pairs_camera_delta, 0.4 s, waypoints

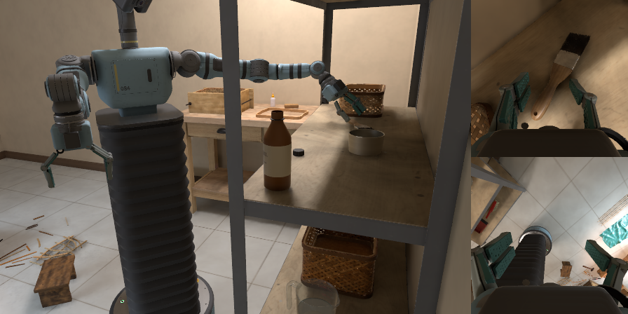R -381 61 869, 4 94 33, -93 15 -34, 120. L 464 -170 1381, 56 80 -22, -80 45 -40, 72. Camera 1454, -4 -94 -33

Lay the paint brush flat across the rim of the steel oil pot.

R: position x=+0 y=+0 z=+0 | L: position x=+6 y=+20 z=+4 rotation rx=-0.9 ry=-0.4 rz=-1.4
